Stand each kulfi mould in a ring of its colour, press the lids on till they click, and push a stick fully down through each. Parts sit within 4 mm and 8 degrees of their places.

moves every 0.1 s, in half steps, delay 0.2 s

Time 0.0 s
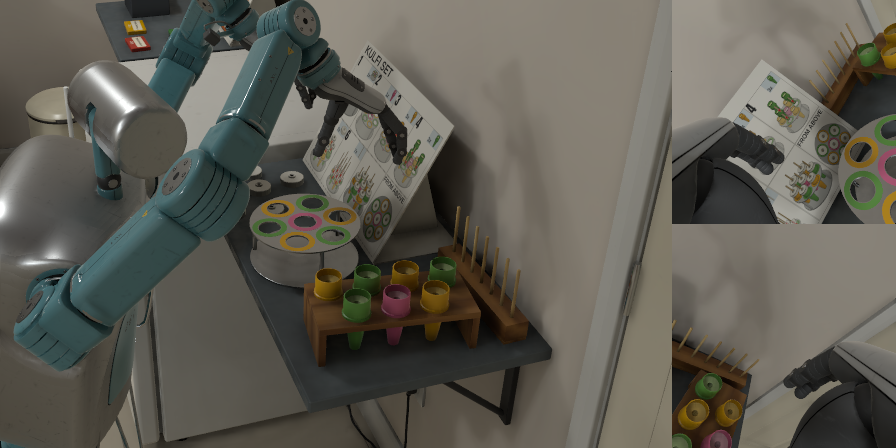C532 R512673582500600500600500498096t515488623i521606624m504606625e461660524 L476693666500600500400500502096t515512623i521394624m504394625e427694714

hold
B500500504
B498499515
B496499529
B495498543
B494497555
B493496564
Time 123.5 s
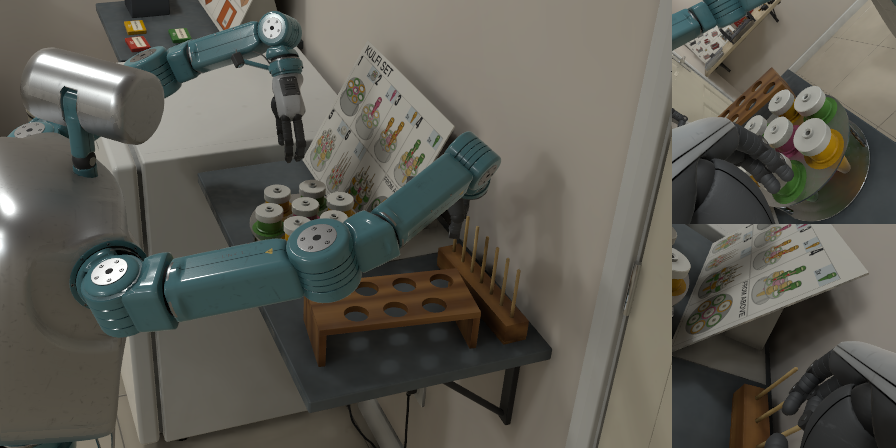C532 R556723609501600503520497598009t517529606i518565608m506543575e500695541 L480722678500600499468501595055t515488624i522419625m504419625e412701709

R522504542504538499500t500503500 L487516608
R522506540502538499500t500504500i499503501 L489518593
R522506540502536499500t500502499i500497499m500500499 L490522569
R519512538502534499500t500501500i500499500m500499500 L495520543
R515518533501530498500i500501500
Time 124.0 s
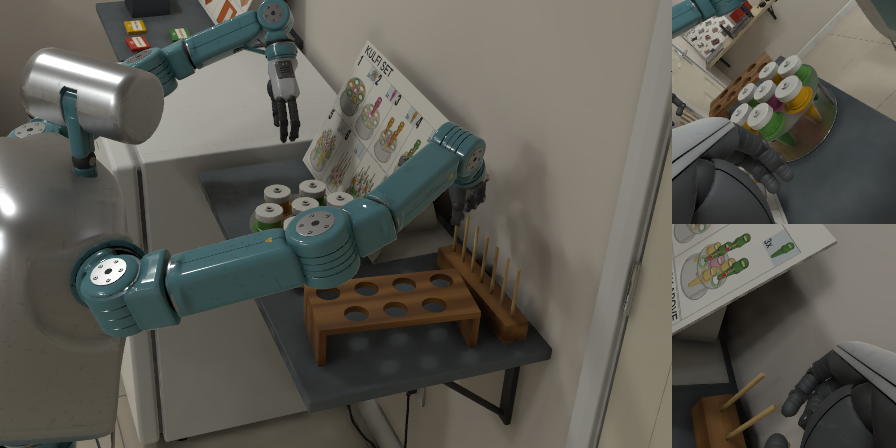C532 R561724620503600504551495586009t517529606i518564608m506544574e500694547 L476726705500600499468501595055t515488624i522419625m504419625e410703711

R510516522501520498500m500500501
R507510509i500501500 L499500498
R502502501500502500500
L500500500
hold
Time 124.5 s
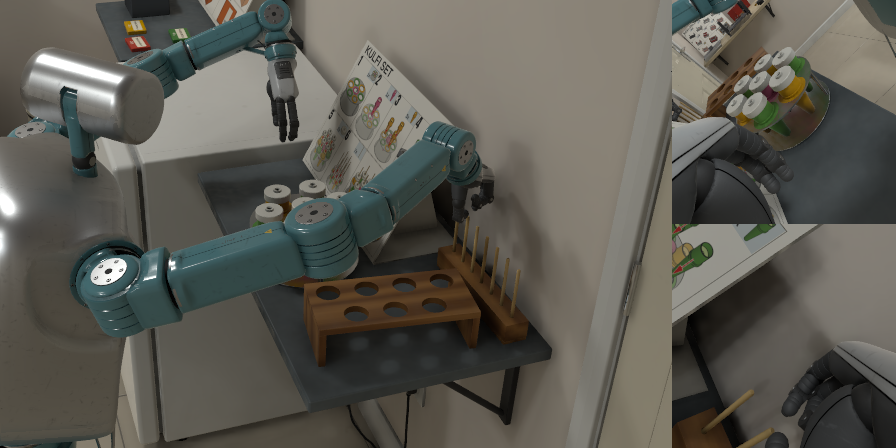C532 R564727626504600505566494575008t517530606i518564608m506543575e499694553 L476728709500600500468500595055t515488624i522419625m504419625e410703711

R500500500
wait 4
R500504500
R499510502
R499518502
R498522501t500503500i500497500e502502493
R500524500t500502499i500498499m500500499
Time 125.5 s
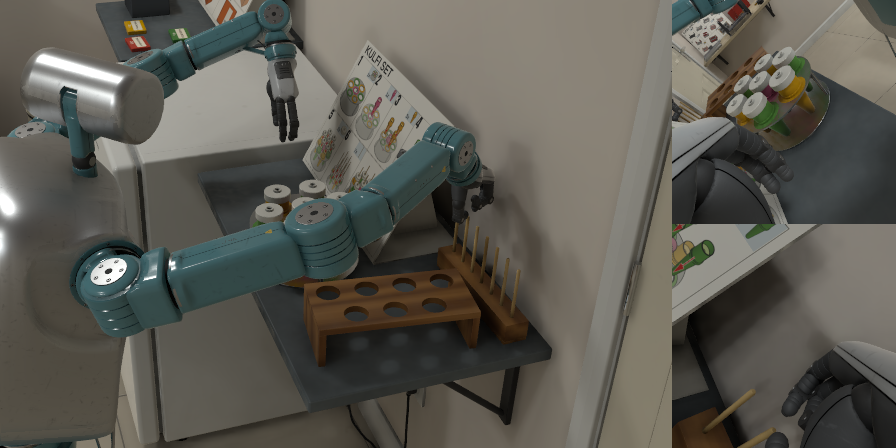C532 R564728626504600504566494575008t517530606i518564608m506543575e499694553 L476728709500600500468500595055t515488624i522419625m504419625e410703711

R500522500m500500497
R500516500t500499500i500499500m500501500
Rt501500500i500499500m500500499
Rm500500498
Rt500501501i500498501m500500501
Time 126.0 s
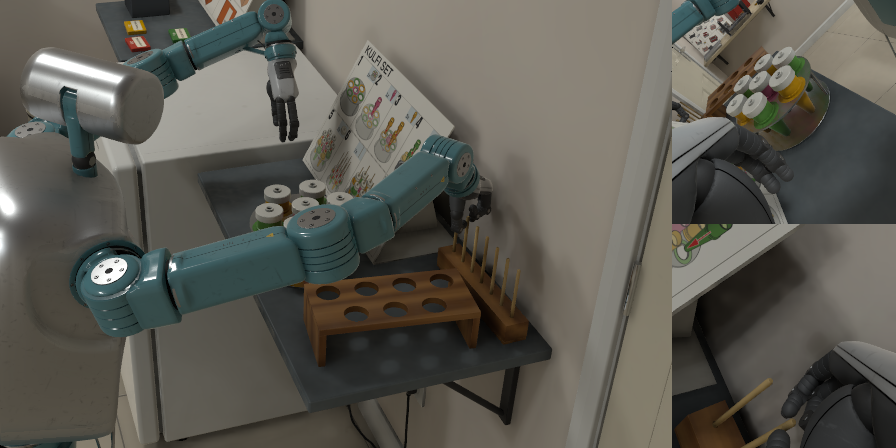C532 R564733626504600504566494575006t517532606i518562607m506544573e500696552 L476728709500600500468500595055t515488624i522419625m504419625e410703711

Rt500504501i501496501
Ri501495500
Rt500504500i501495500
Ri500495500
Rt500502500i500495500
Rt500497499i500499499
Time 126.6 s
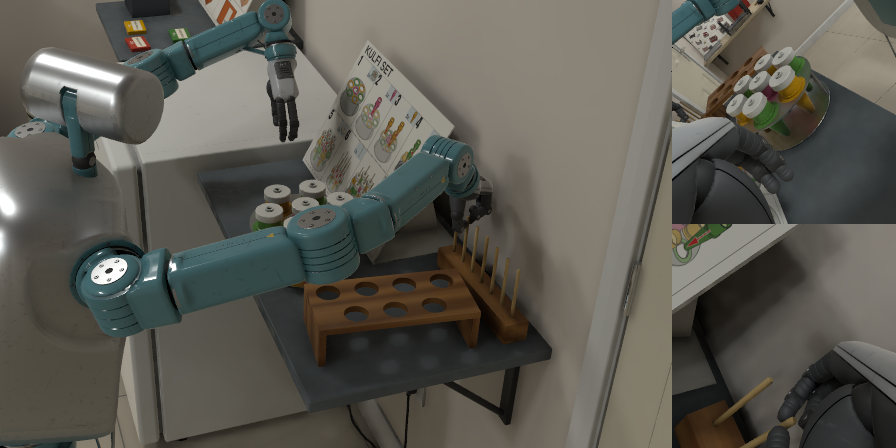C532 R564733626504600504566494575000t518536607i519556608m506544574e500696552 L476728709500600500468500595055t515488624i522419625m504419625e410703711

Rt500499499i500499499m500500499
Rm500500497
Rt500502499i500498499
Rm500500497
hold
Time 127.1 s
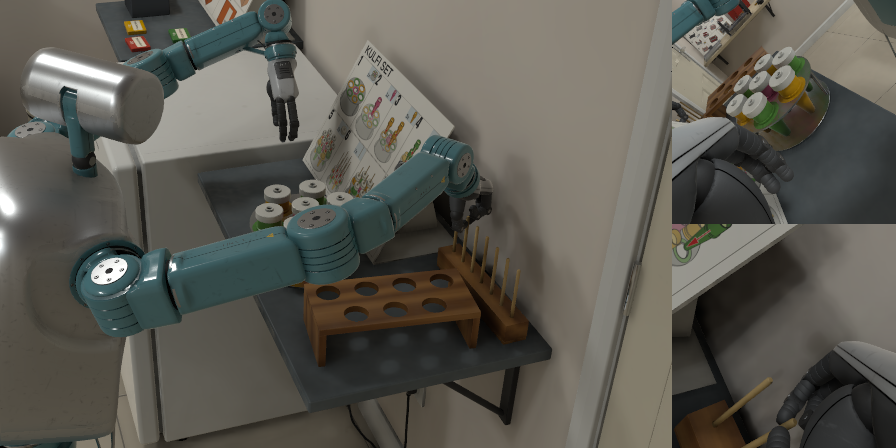C532 R564733626504600504566494575000t518535606i519554608m506544573e500696552 L476728709500600500468500595055t515488624i522419625m504419625e410703711

hold
R500478500m500500499
R500452500
R498436501
R492434500
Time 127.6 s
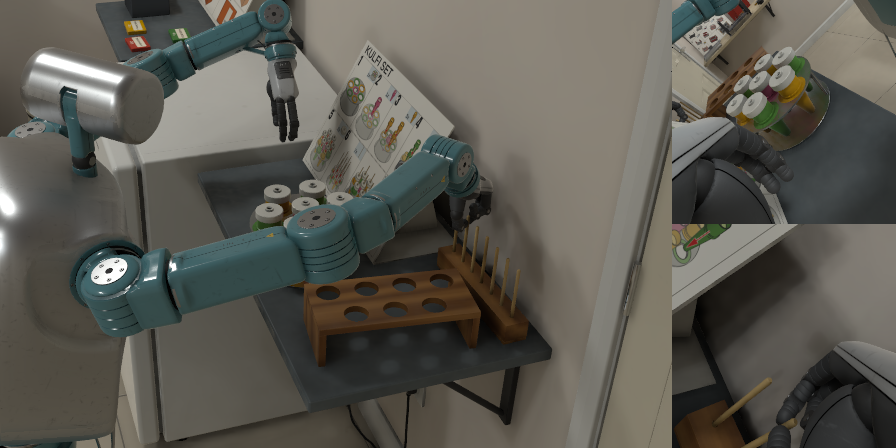C532 R564732626504600504566494575000t518535606i519553607m506544570e500695552 L476728708500600500468500595055t515488624i522419625m504419625e410703711

R465436501
R432438502e488452456 Le500502500
R409446503e485450440 Le496494501
R399456503e482456443
R395464504502500499500e482460449
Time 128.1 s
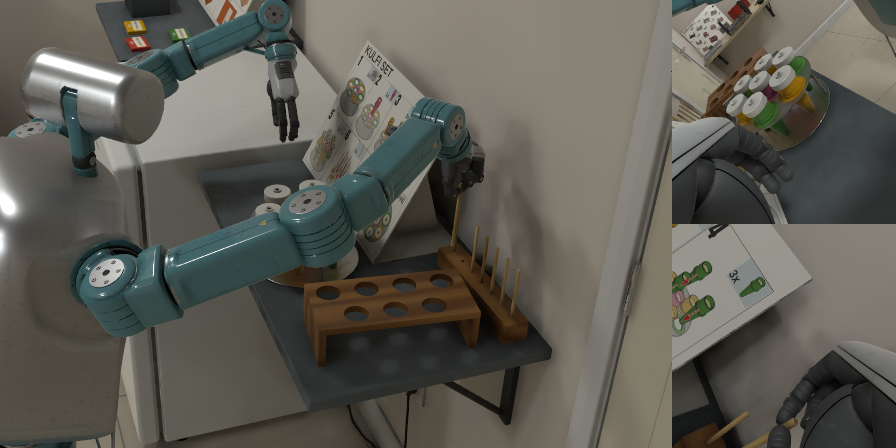C532 R557715627504600505566494575000t518535606i519553607m506544569e497686551 L476728709500600500468500595055t515488624i522419625m504419625e410703711

R393468505
R393470503
R393470503
R393474505
R395480504e476466488
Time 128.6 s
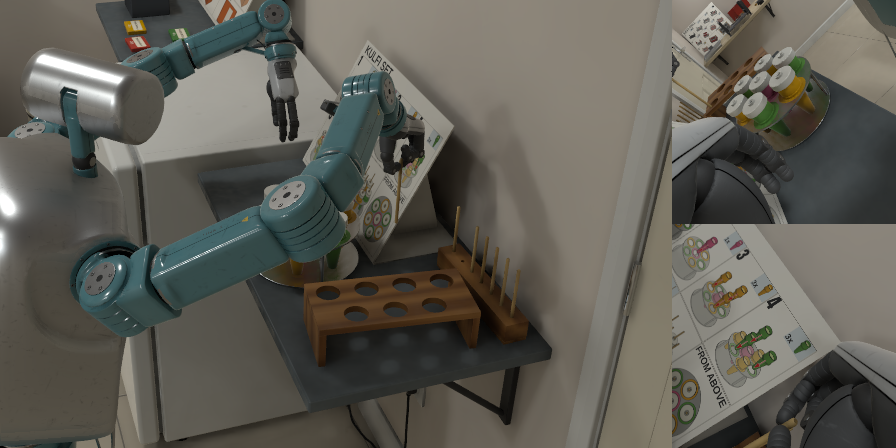C532 R530705628506600506566492575000t518535606i519553607m506544569e492676538 L476728708500600500468500595055t515488624i522419625m504419625e410703711

R414492503
R438502503
R469504502e502502499
R490502501
hold
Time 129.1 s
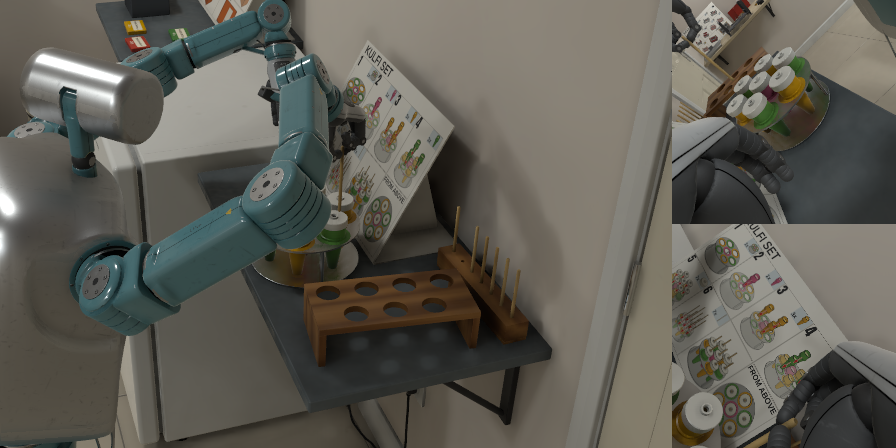C532 R506701628506600506566492575000t518535606i519553607m506544569e487669535 L476728709500600500468500595055t515488624i522419625m504419625e410703711

hold
hold
R501502502501500498500
R499502504503500497500
R499504502503500497500
R501506502
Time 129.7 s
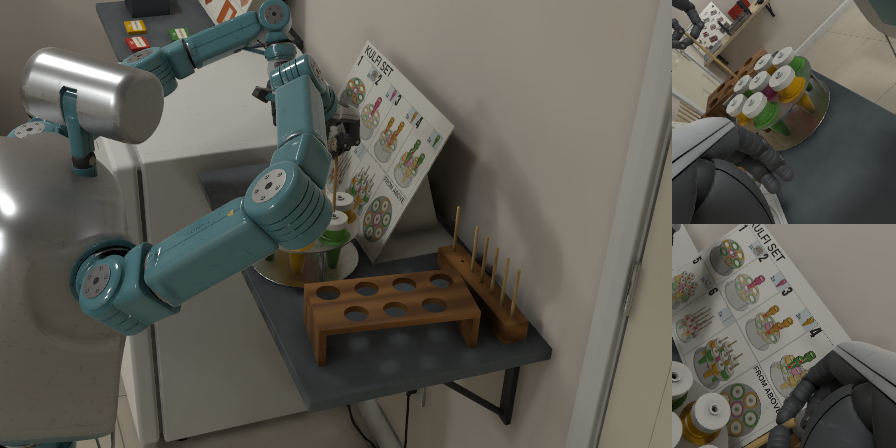C532 R505702629506600506566492575000t518535606i519553607m506544569e488670535 L476728709500600500468500595055t515488624i522419625m504419625e410702711

R500514500
R500518500
R500512500
hold
hold
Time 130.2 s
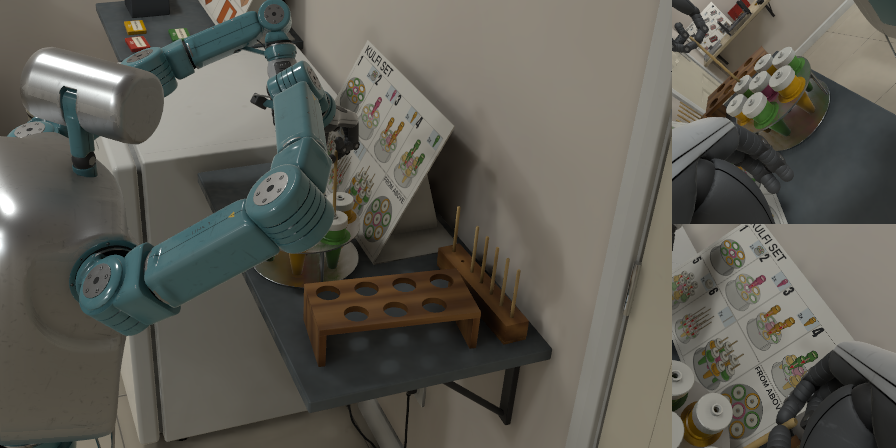C532 R505704629507600507566490575000t518535606i519553607m506544569e489671535 L476728709500600500468500595055t515488624i522419625m504419625e410702711

R500518500
R500538500
R500552500
R500554500
R500556500e507512494
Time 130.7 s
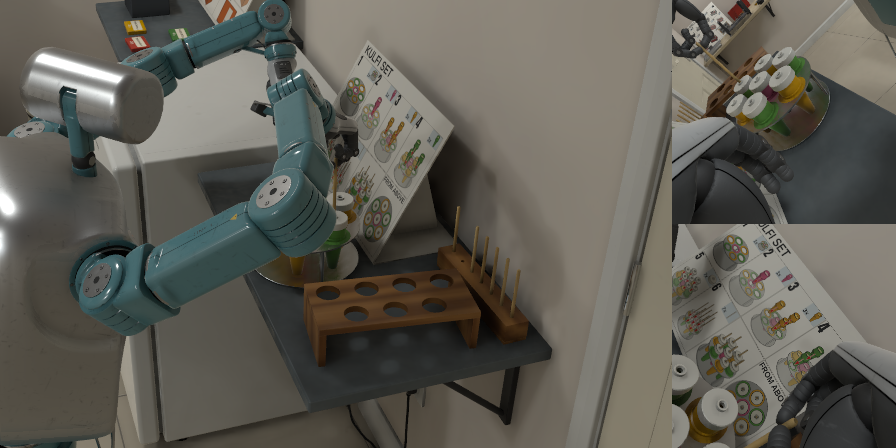C532 R505709629507600507566490575000t518535606i519553607m506544569e490672535 L476728709500600500468500595055t515488624i522419625m504419625e410702711

R500552500e508514498
R500542500e508514500
R500532500t500501500e506510500
R500520500
R500510500t500499500i500501500
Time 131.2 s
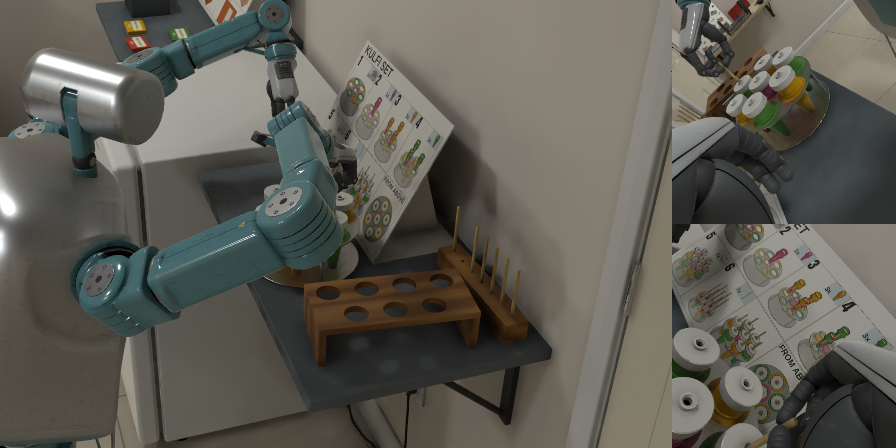C532 R505722629507600507566490575000t518535606i519553607m506544569e492677534 L476728709500600500468500595055t515488624i522419625m504419625e410703711

Rt500498500i500502500
Rt500497500i500503500
Rt500497500i499503500
Rt500494501i499508500m500500502
Rt500497500m500499503
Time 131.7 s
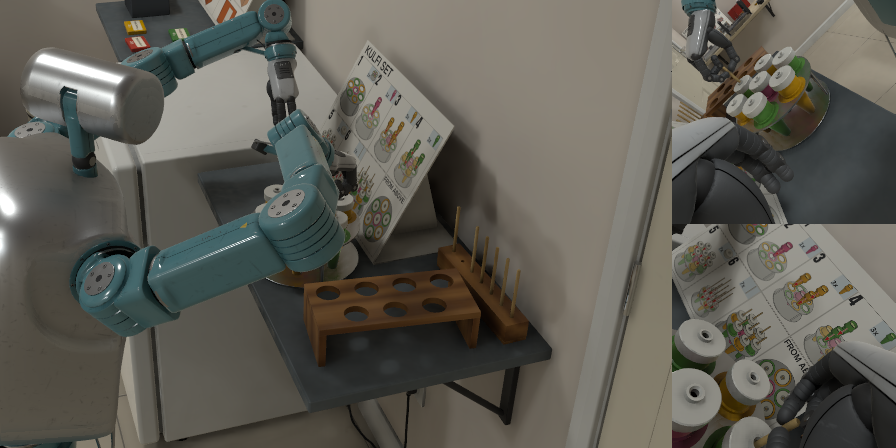C532 R505725629507600507566490575001t518534606i519555607m506544569e493677534 L476728709500600500468500595055t515488624i522419625m504419625e410702711

Rt500499500m500499503
Rt500501500m500500502
R500486500i500501500m500501502
R500462500
R507438496
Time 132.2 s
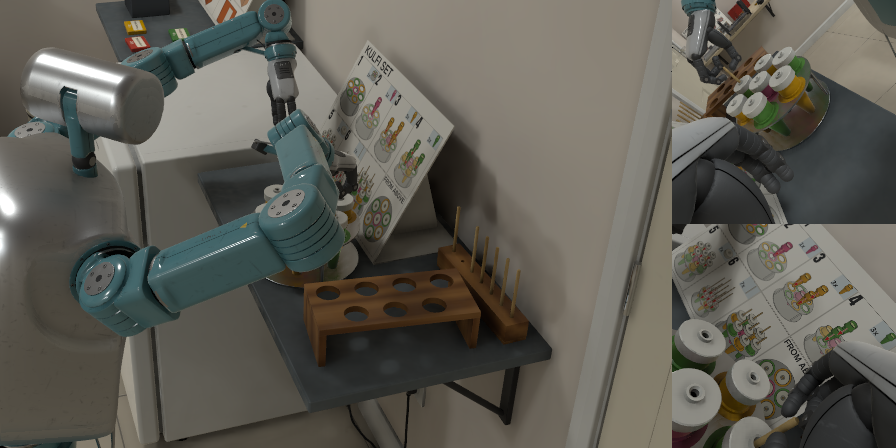C532 R505725629507600507566490575008t518530606i518563607m506543573e493677534 L476728709500600500468500595055t515488624i522419625m504419625e410702711

R520420490
R545432481500502500500
R575466471498502501500e500504484
R594502465499504502500
R599522468
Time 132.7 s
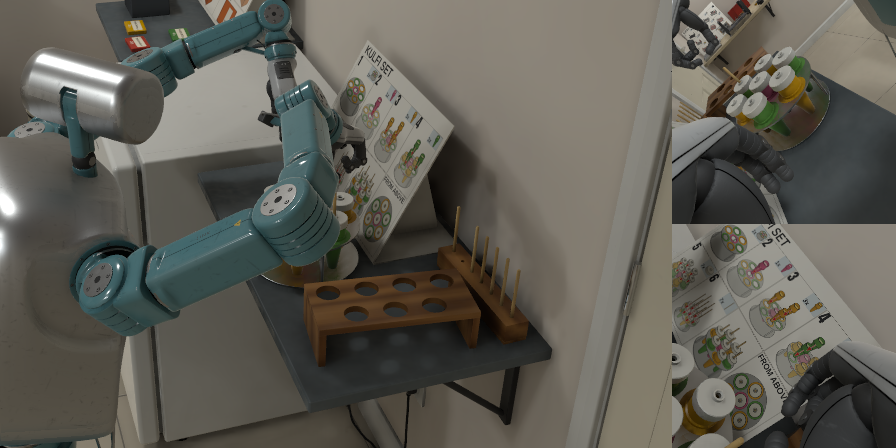C532 R509710627507599507566490575008t518530606i518563608m506544574e491674533 L476728709500600500468500595055t515488624i522419625m504419625e410702711

R598530479498504501500
R601532497498504501500
R598532516498504501500
R595534534e516522566
R590534545500504500500e513522584
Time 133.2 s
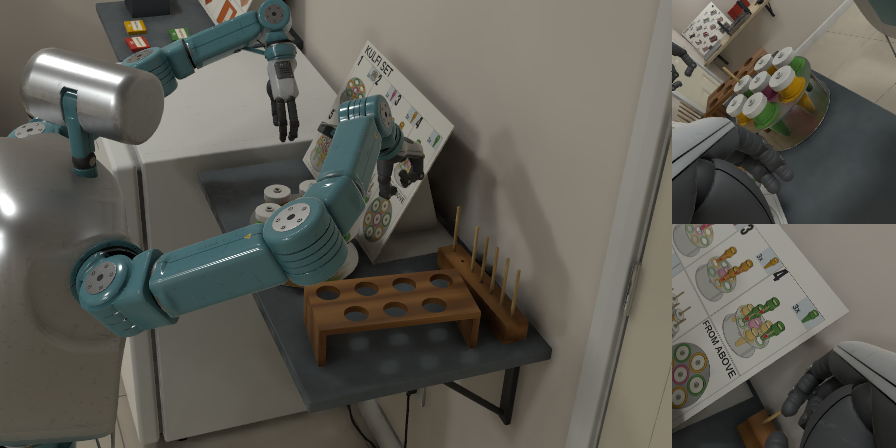C532 R535714621505600505568493573008t518530606i518563608m506544574e495682532 L476728708500600500468500595055t515488624i522419625m504419625e410703711

R585534553500504500500e509532599
R572536548e504532595
R550538536499502498500e501532570
R527528522e499520540
R511516509e500510515
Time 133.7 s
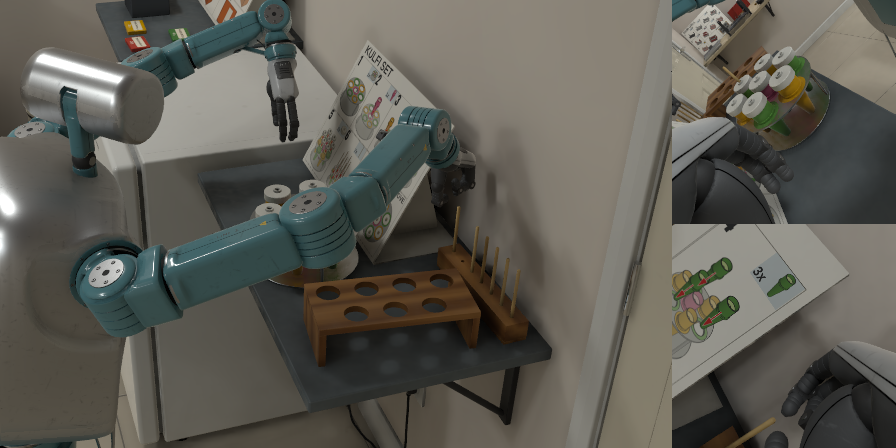C532 R557723632503600504570495571008t518530606i518563608m506544574e498689554 L476728709500600500468500595055t515488624i522419625m504419625e410702711

hold
hold
hold
R501512502
R501524502t500502500i500498500
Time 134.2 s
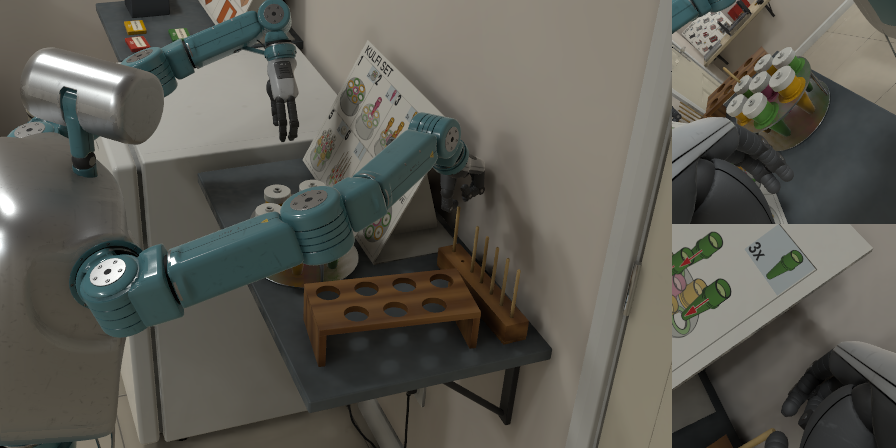C532 R561727634504600504571494571008t518530606i518563608m506544574e498692559 L476728708500600500468500595055t515488624i522419625m504419625e410702711

R500530500m500500499
R500526500m500499500
R500514500
R500506500t500501499i500499499m500500498
Rt500499500i500499500m499500500
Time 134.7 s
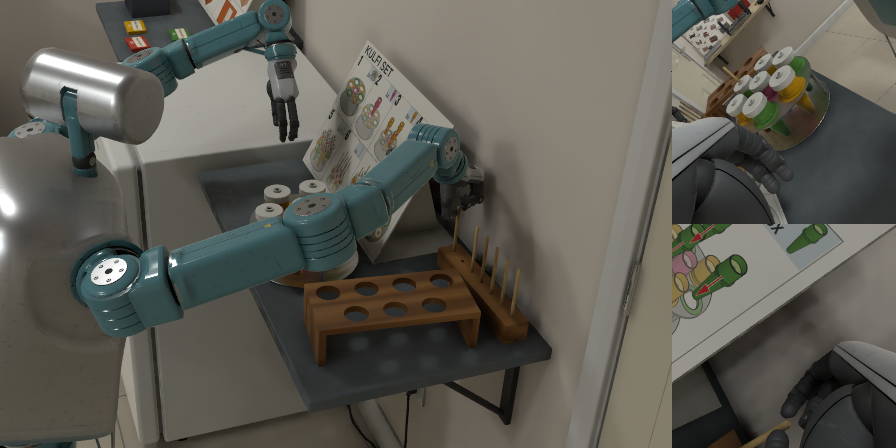C532 R561732634504600504571494570006t518532606i518562608m507544573e499694558 L476728709500600500468500595055t515488624i522419625m504419625e410703711

Rt500500499i500499500m500500499
Rt500504501i500496501m500500502
hold
Ri501495500
Rt500502500i501495500
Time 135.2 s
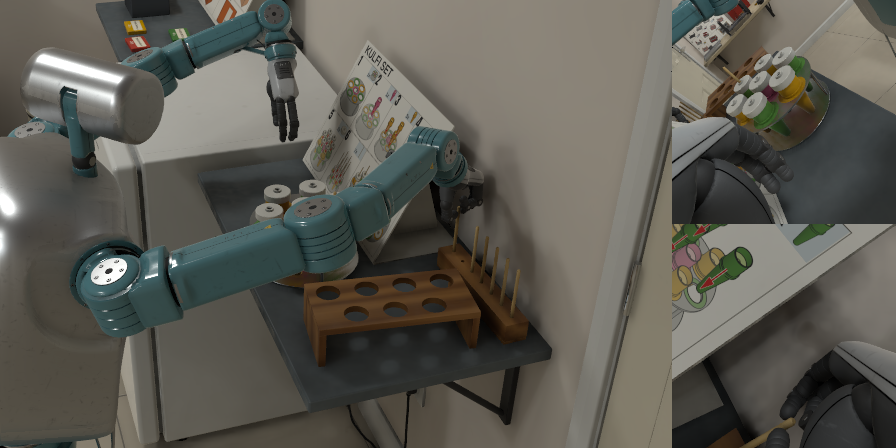C532 R561733634504600504571494571002t518534606i518559608m506543574e499695558 L476728709500600500468500595055t515488624i522419625m504419625e410702711

Rt500502500i501495500
Rt500498500i500499500
Rt500499499i500499499m500500499
Rt500500498m500500497
Rt500503499i500497499
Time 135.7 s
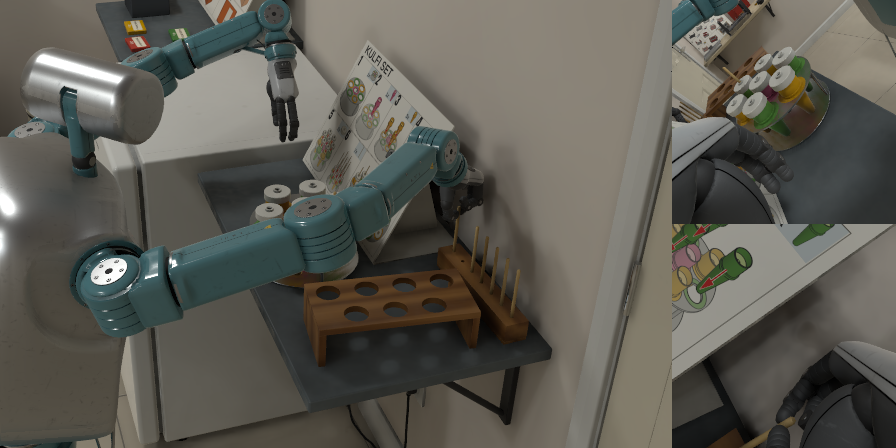C532 R561733634504600504571494571000t518535607i519555608m506543574e499695558 L476728709500600500468500595055t515488624i522419625m504419625e410702711

Ri500498499m500500497
Rm500500498
Rm500500498
hold
R500486500
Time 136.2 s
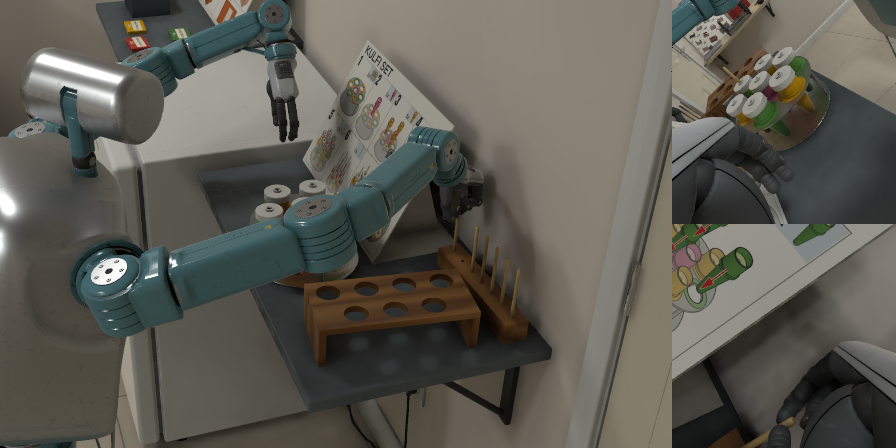C532 R561733634504600504571494571000t518536606i519554608m506544570e499695558 L476728709500600500468500595055t515488624i522419625m504419625e410702711

R500464500
R498444501
R498434501
R482432495
R450432485
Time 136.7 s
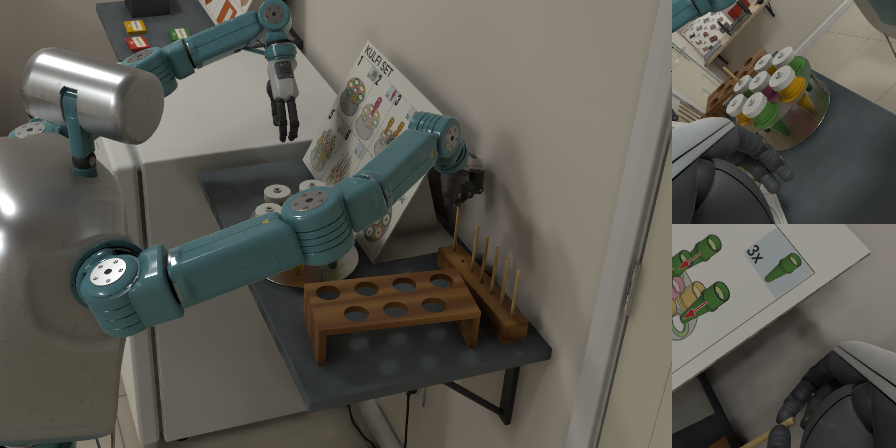C532 R561725634504600504571494571000t518536607i519554608m507544570e498692559 L476728709500600500468500595055t515488624i522419625m504419625e410702711

R424440474e492446427
R406454470
R397466479500500500500
R394468492
R395468511502500499500
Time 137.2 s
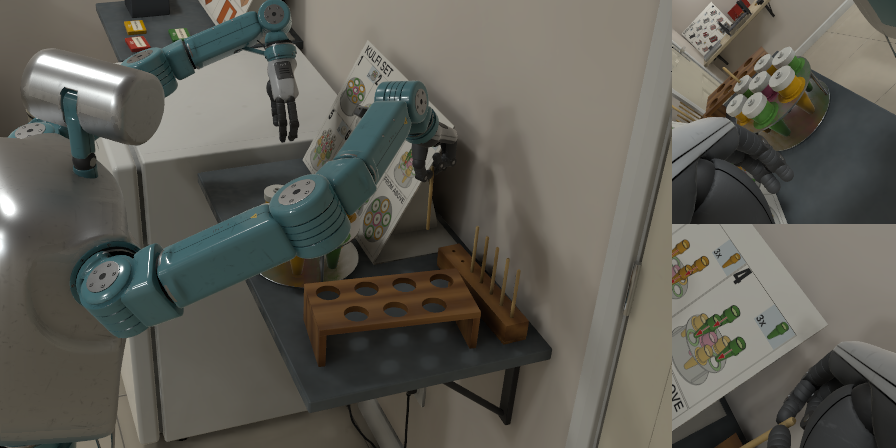C532 R544710630505600505571493570000t518536607i519554608m507544569e495681548 L476728708500600500468500595055t515488624i522419625m504419625e410703711

R399470532e476460505
R404472552e474458532
R410474565e473464553
R424486561e477474550
R445502547
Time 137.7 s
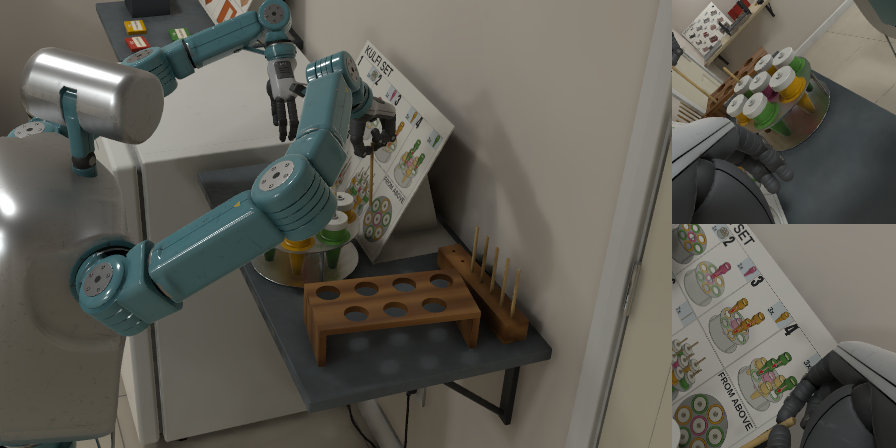C532 R518702637506600506571492570000t518536607i519554608m507544569e490672544 L476728708500600500468500595055t515488624i522419625m504419625e410702711

R466508528
R485506513502500499500
hold
hold
hold
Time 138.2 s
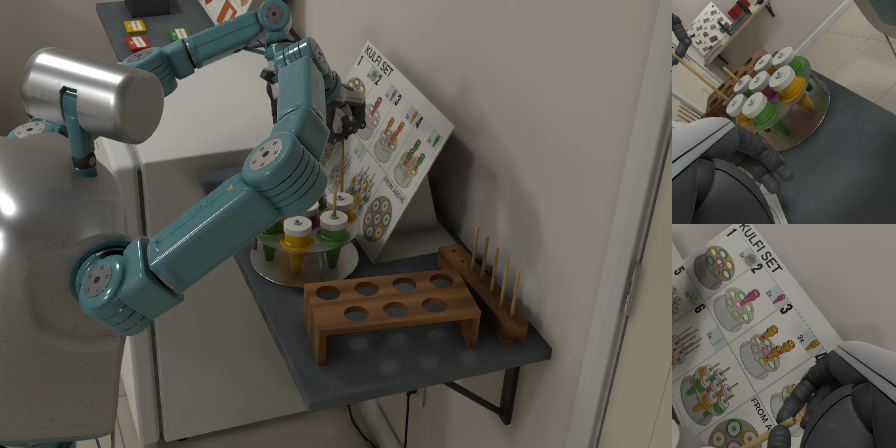C532 R507702645506600506571491570000t518536607i519554608m507544569e486668553 L476728709500600500468500595055t515488624i522419625m504419625e410702711

R502502499499500502500
R502504499497500505500
R500504500
R500506500
R500512500
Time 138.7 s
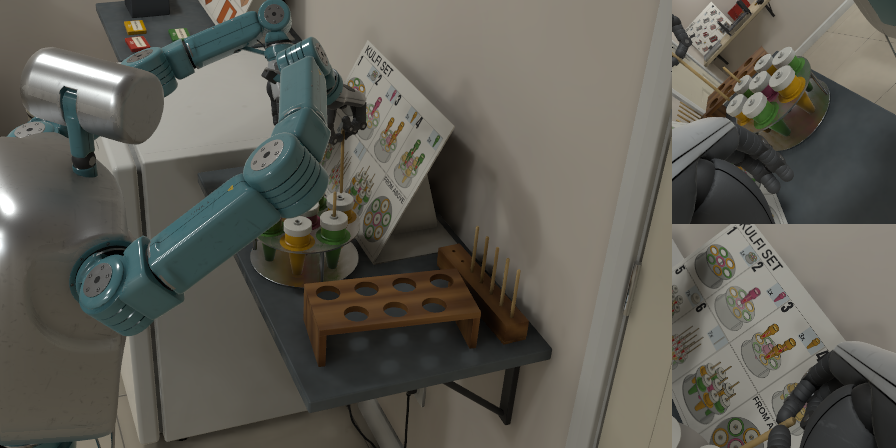C532 R508702645504600505571493570000t518536607i519554608m507544569e486668553 L476728709500600500468500595055t515488624i522419625m504419625e410702711

R500518500
hold
R500504500
L500500500
hold
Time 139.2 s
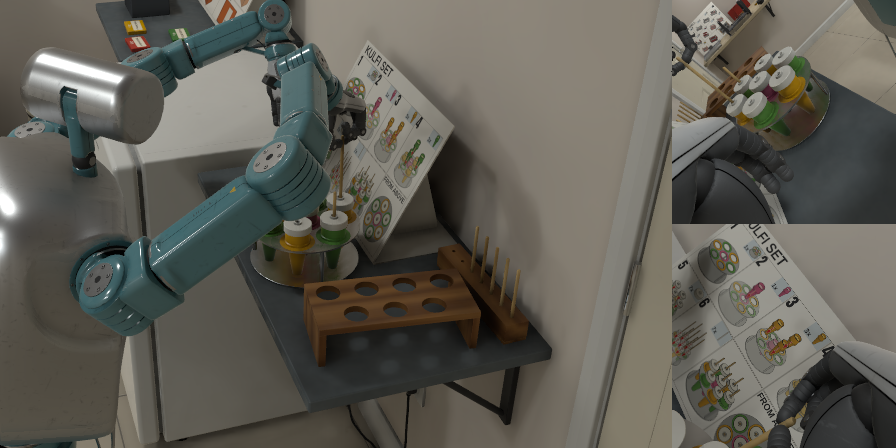C532 R507705645504600505571494570000t518536607i519554608m507544569e487669553 L476728709500600500468500595055t515488624i522419625m504419625e410702711

hold
R500518500
R500536500
R500550500
R500556500e510514499
R500556500e508512500
R500552500e508512500
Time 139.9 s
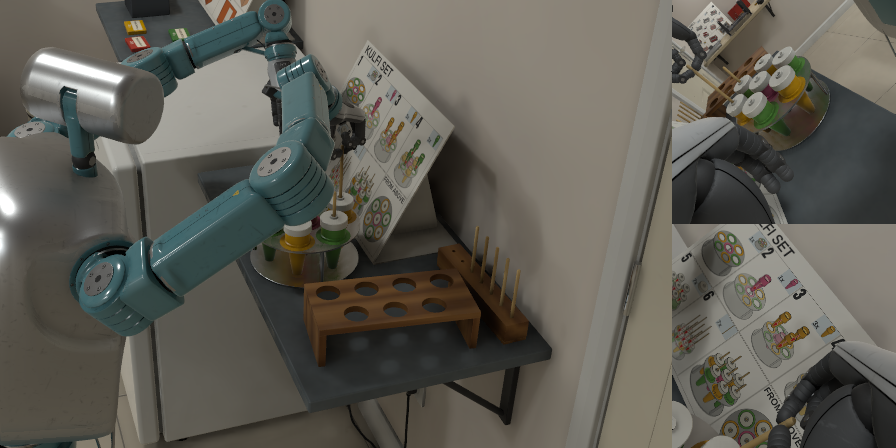C532 R507711645504600505571494570000t518536607i519554608m507544569e489671552 L476728709500600500468500595055t515488624i522419625m504419625e410702711

R500544500
R500534500t500501499
R502520499t500501500i500499500
Rt500499500i500501500
R500502500i500502500
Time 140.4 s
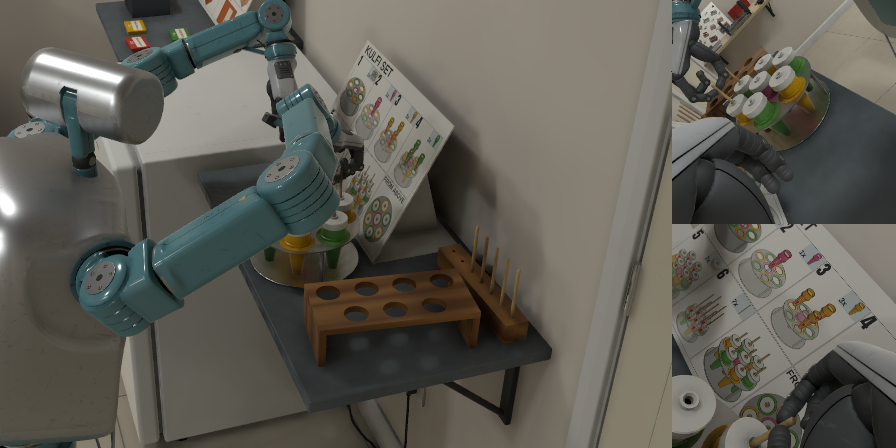C532 R507724645504600505571494570000t517536606i519554608m507544569e491675552 L476728709500600500468500595055t515488624i522419625m504419625e410702711

Rt500498500i500502500
Rt500497501i499503500
Rt500494500i499507500m500500501
Ri499507500m500500502
Rt500498500
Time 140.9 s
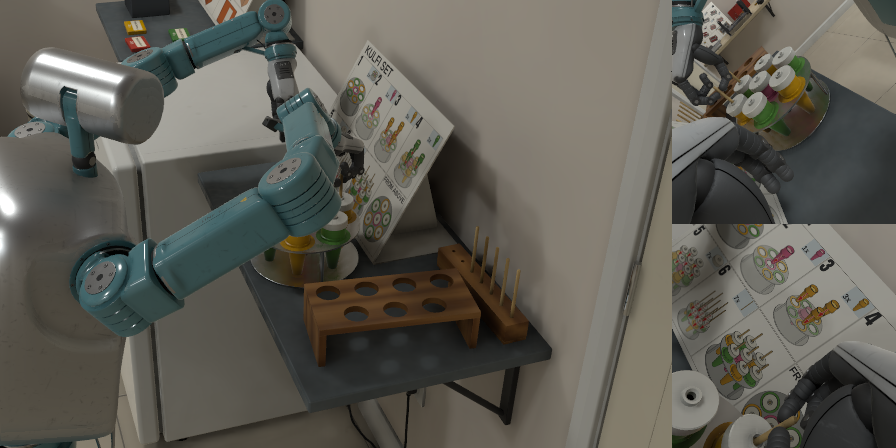C532 R508725645504600505571494570001t517534607i519556608m507544569e491675552 L476728709500600500468500595055t515488624i522419625m504419625e410702711

Rm500500502
Rm500500502
R500486500m500500502
R500464500m500500502
R513448494
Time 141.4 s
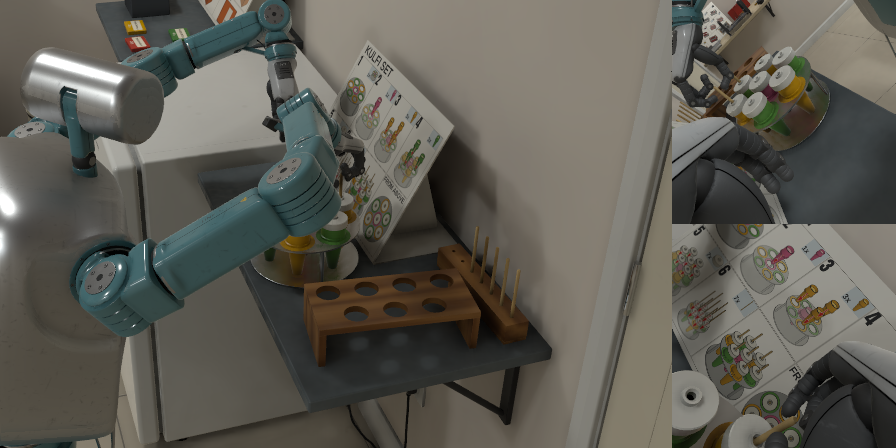C532 R508725645504600505571494570008t517530607i518563608m507543572e491675552 L476728709500600500468500595055t515488624i522419625m504419625e410702711

R538446481
R564460470498498501500
R585486462498496501500e511514472
R594504459500496500500
R596514457
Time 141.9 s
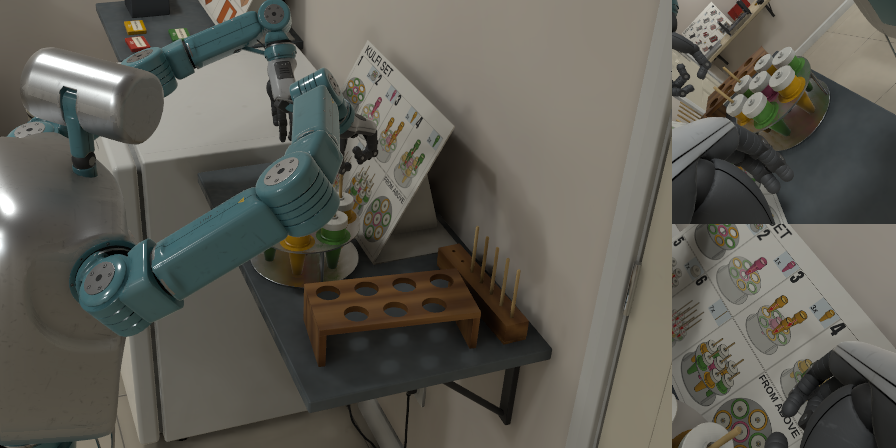C532 R515714642504600504570494571008t517530607i518563608m507543574e491674549 L476728708500600500468500595055t515488624i522419625m504419625e410702711

R594518457500498500500
R594520457499496498500
R594522457
R594524457500498500500
R594526459500498500500
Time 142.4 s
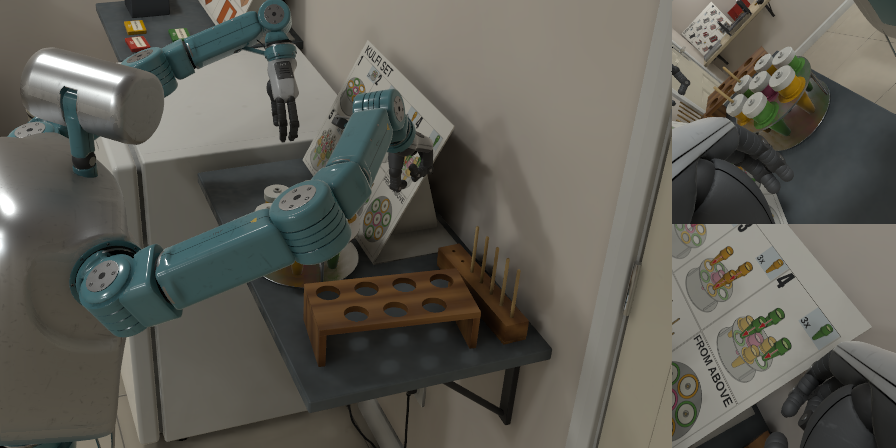C532 R539717631504600504568494573008t517530607i518563608m507543574e496682544 L476728709500600500468500595055t515488624i522419625m504419625e410703711

R591530460499496498500e511530518
R578530466
R557530474
R535522484
R515512494
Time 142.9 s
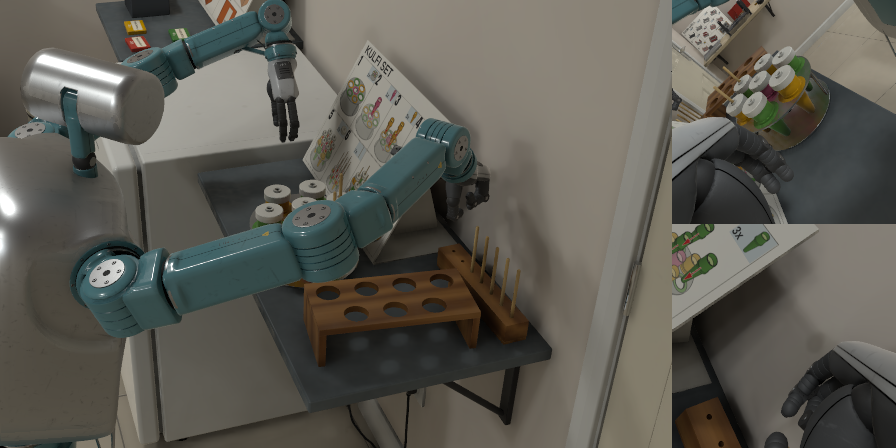C532 R563724620504600504566494575008t517530607i518563608m507543574e499691547 L476728709500600500468500595055t515488624i522419625m504419625e410703711

hold
hold
hold
R500512500
R500524500t500503500i500498500
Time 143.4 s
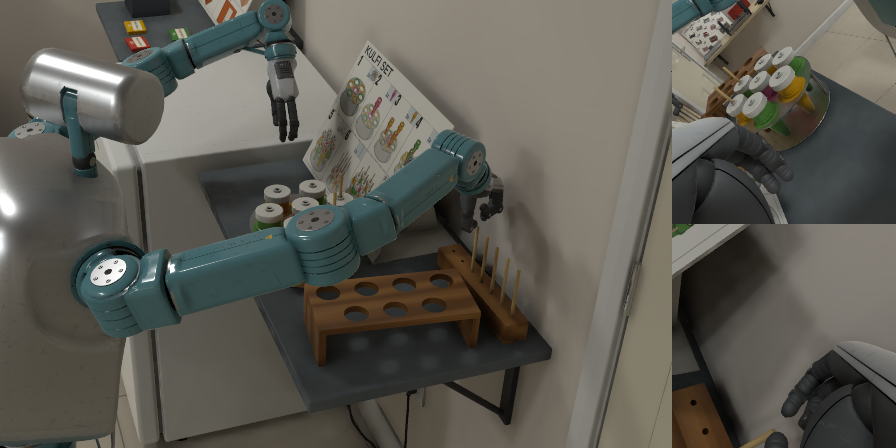C532 R567727618504600504566494575008t517530607i518563608m507543574e500694548 L476728709500600500468500595055t515488624i522419625m504419625e410703711

R502530499t500502499i500498499m500500499
R500526500i500498500m499500500
R500516500t500501499i500498499
Rm500500498
R500500500t500499500i500499500m500500501
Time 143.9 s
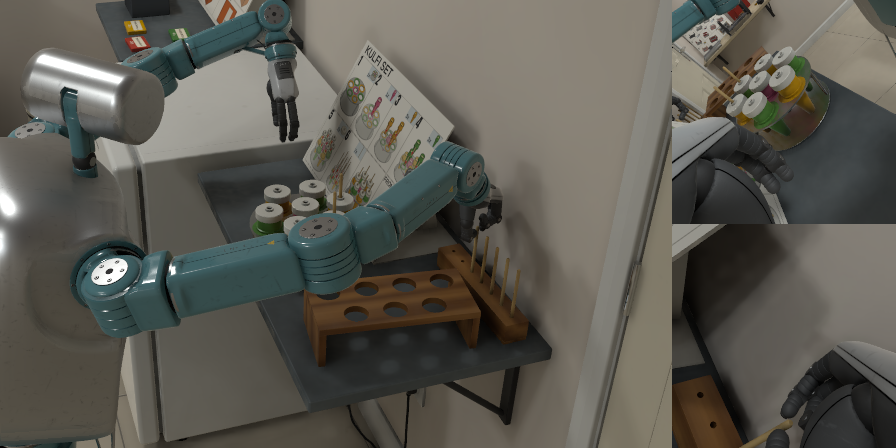C532 R567733618504600504566494575005t517532606i518562608m506543574e501696547 L476728709500600500468500595055t515488624i522419625m504419625e410703711

Rt500501501i500498501
Rt500504501i500496501
Rt500504500i500495500
Rt500504500i501494500
Ri501494500
Ri501495499
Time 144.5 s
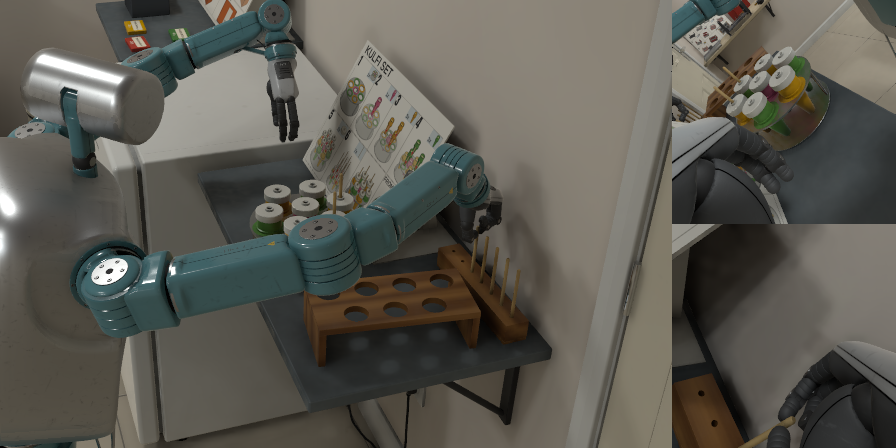C532 R568733618504600504566494575000t517536607i518557608m506543574e501696547 L476728709500600500468500595055t515488624i522419625m504419625e410703711

Rt500499498i500499498m500501499
Rm500500498
Rt501501499i500498499m500500497
Rt501502500m500500497
hold
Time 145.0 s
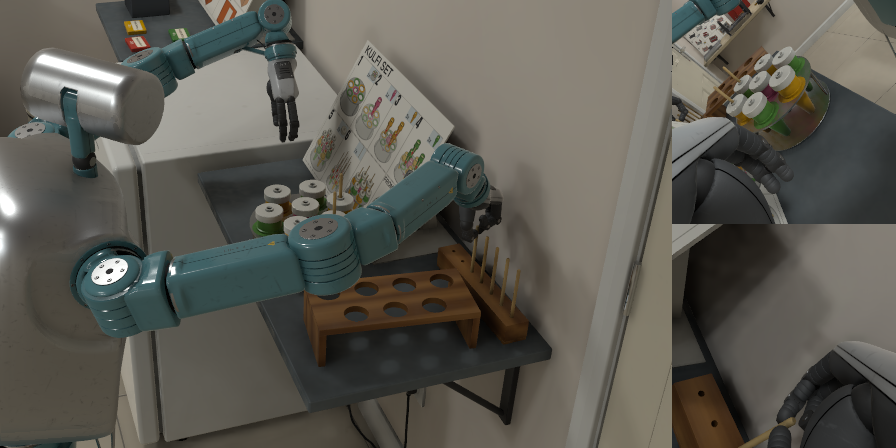C532 R567733618504600504566494575000t517535606i519554607m506543573e501696547 L476728709500600500468500595055t515488624i522419625m504419625e410703711

Rm500500498
Rt500502499
hold
R500488500
R500466500
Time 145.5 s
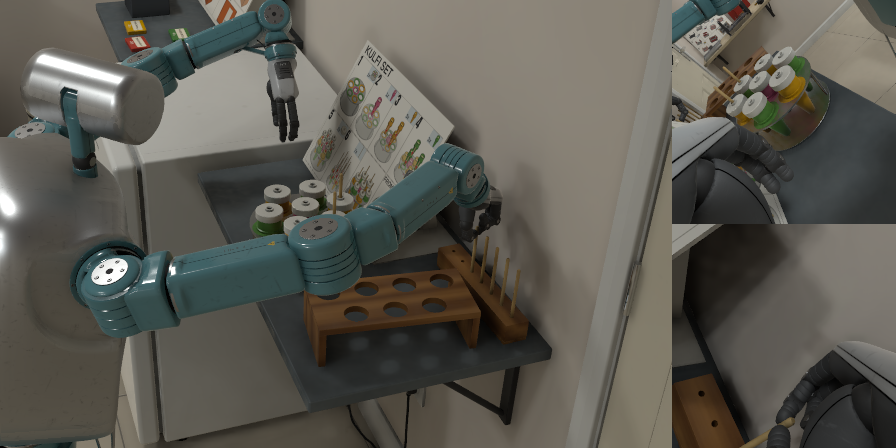C532 R567733618504600504566494575000t518536606i519553608m506543570e501696547 L476728709500600500468500595055t515488624i522419625m504419625e410703711

R500446500
R500436500
R486432502e486464510
R461428503e486456485
R435432504e487458462
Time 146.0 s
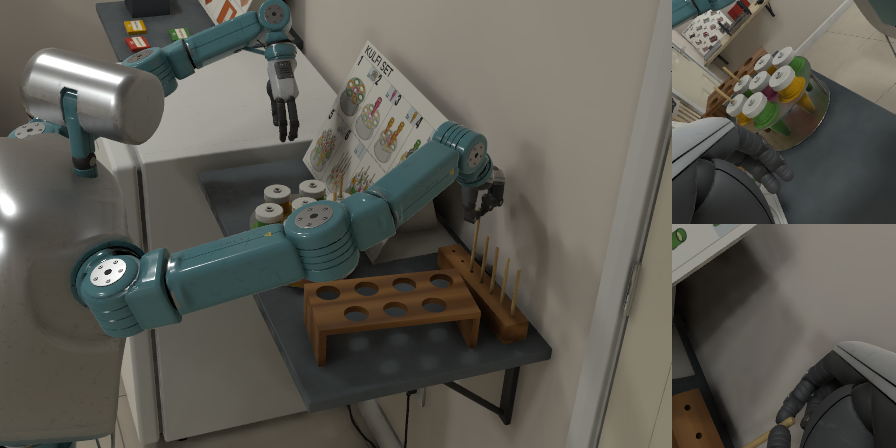C532 R567721618504600504566494575000t518536606i519553608m506543570e499693550 L476728709500600500468500595055t515488624i522419625m504419625e410703711

R414446503e484460442
R402462505e483464440
R396472506e480468445
R394478507501498502500e481472453
R394480507502498501500e481472464
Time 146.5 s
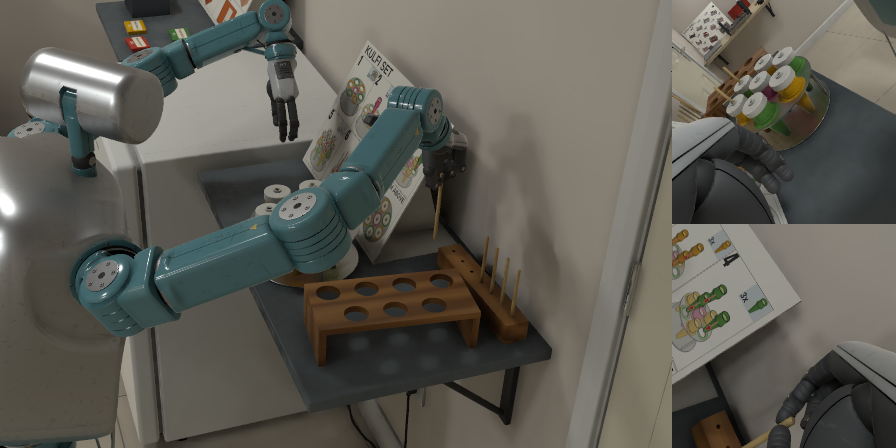C532 R547707619505600504566493575000t518536606i519553608m506543569e495682540 L476728708500600500468500595055t515488624i522419625m504419625e410702711

R393482505
R391484506
R392486507
R392486507500500500500
R394488507e487482499
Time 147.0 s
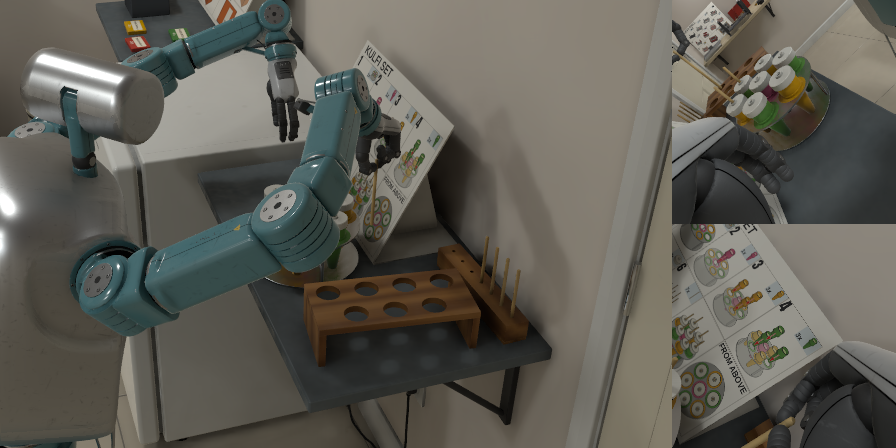C532 R519702621505600505566492575000t518536606i519553608m506543569e491675530 L476728709500600500468500595055t515488624i522419625m504419625e410703711

R394492507e494490508
R406500506e499496513
R429506505
R455508502
R482506501
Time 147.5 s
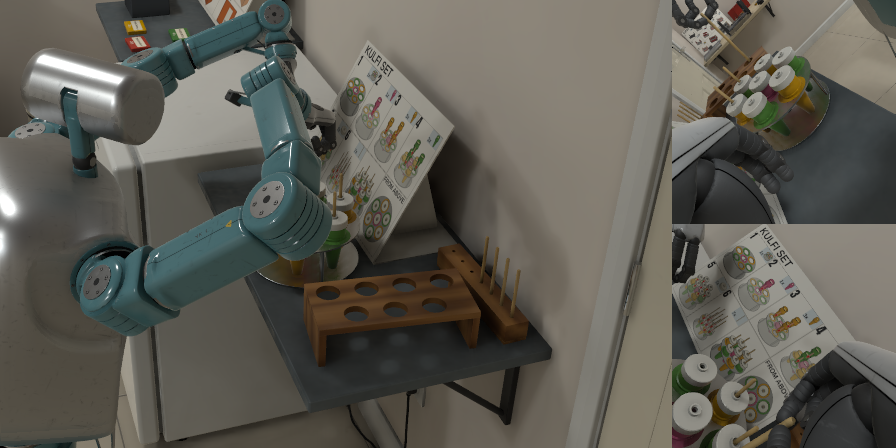C532 R493701623506600506566492575000t518536606i519553608m506543569e488671531 L476728709500600500468500595055t515488624i522419625m504419625e410703711

hold
hold
R500500500
hold
R500502500503500497500
R498502501505500496500
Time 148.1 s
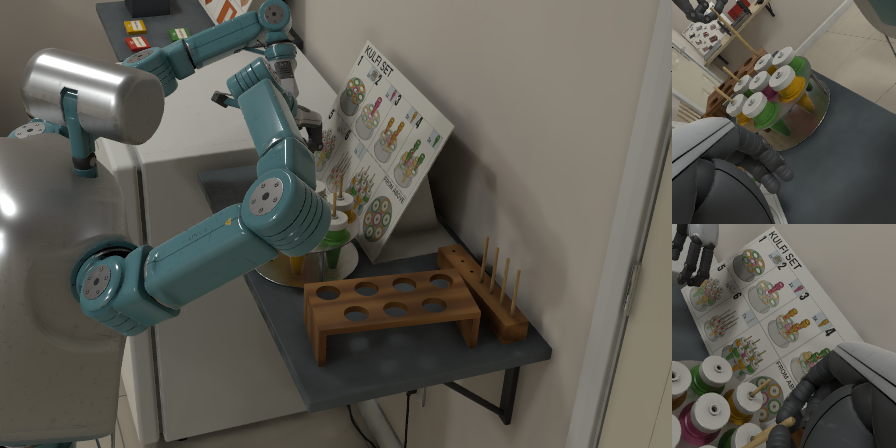C532 R489702623505600506566492575000t518536606i519553608m506543569e487670532 L476728709500600500468500595055t515488624i522419625m504419625e410703711

R500504500503500497500
R500506500
R500512500
R500516500
R500512500
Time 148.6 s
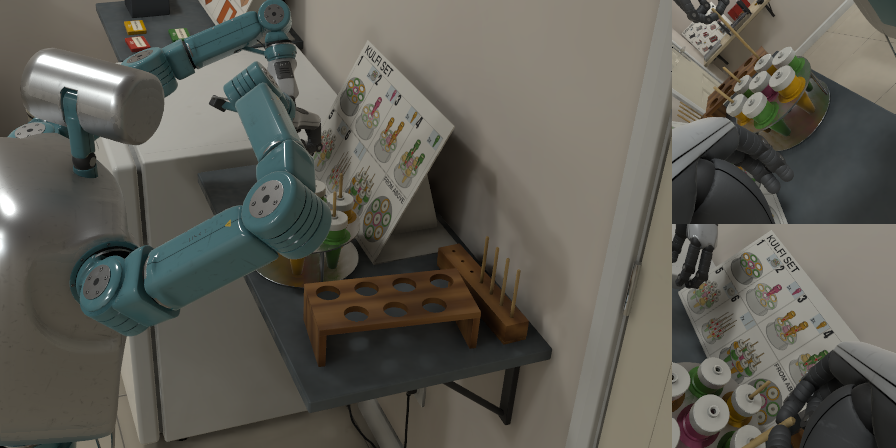C532 R489703623507599508565489575000t518536606i519553608m506543569e488671531 L476728709500600500468500595055t515488624i522419625m504419625e410703711

R500506500
hold
hold
hold
R500518500
R500536500
